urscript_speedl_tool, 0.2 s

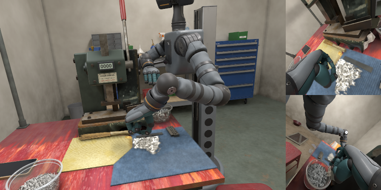R 51 207 798, 6 91 -41, 13 -42 -90, 0, tips 21 44 80, 18 45 124, 6 43 74, -10 40 66, -22 38 60. L -28 301 559, 0 100 7, 93 2 -37, 0, tips 17 -39 106, 19 -52 108, 7 -44 68, -10 -41 60, -22 -40 54. Camera 344, -2 27 96, 100 7 0

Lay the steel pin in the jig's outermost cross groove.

speedl(in_tool([0.000, 0.000, 0.000, 0.00, 0.00, 0.00]), a=5) # right
rq_move(255) # right
set_thumb([0.000, 0.000, 0.000]) # right
set_index([0.000, 0.000, 0.000]) # right
set_middle([0.000, 0.000, 0.000]) # right
set_ring([0.000, 0.000, 0.000]) # right
set_little([0.000, 0.000, 0.000]) # right
speedl(in_tool([0.063, 0.073, -0.001, -0.06, 0.00, 0.70]), a=5) # left
rq_move(255) # left
set_thumb([0.000, 0.000, 0.000]) # left
set_index([0.000, 0.000, 0.000]) # left
set_middle([0.000, 0.000, 0.000]) # left
set_ring([0.000, 0.000, 0.000]) # left
set_little([0.000, 0.000, 0.000]) # left
